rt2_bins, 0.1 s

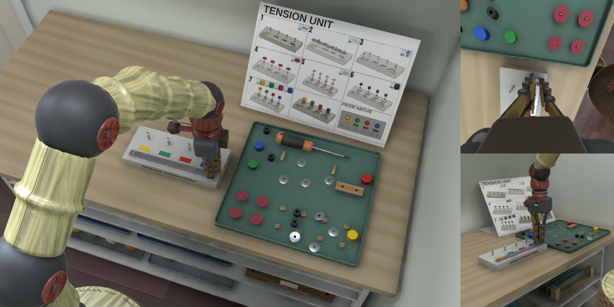R 551 78 53, 0 1 -100, -88 -48 -1, 8. Camera 35 -401 1153, 44 35 -83, 60 -80 -3

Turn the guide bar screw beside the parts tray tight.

0 127 128 128 128 128 84 245
